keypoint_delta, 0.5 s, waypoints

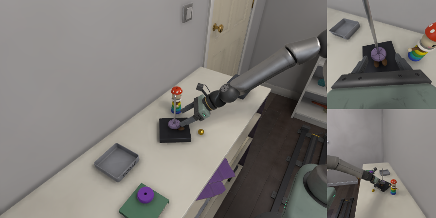R 74 617 711, -78 62 8, 11 0 99, 80. Camera 701, -1 63 78, 100 2 0

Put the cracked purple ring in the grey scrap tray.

R497499489499501501499501501
